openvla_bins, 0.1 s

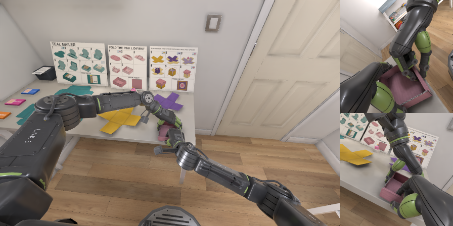R -16 138 642, -35 41 84, 4 -89 46, 0, tips 16 41 123, 16 56 124, 6 44 66, -10 42 58, -21 39 54. L -8 90 688, 1 70 72, -99 -7 7, 96, tips 15 6 124, 21 -112 120, 4 -108 125, -13 -109 121, -29 -102 104. Base. Head 6 46. Camera 1373, 0 -69 -72

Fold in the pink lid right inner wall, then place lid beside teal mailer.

128 127 127 128 128 128 0 127 120 130 127 134 130 128 128 128 128 128 128 128 128 129 128 128 128 128 128 128 231 129 127 128 128 128 128 128 128 128 128 128 128 128 128 128 128 128 128 128 128
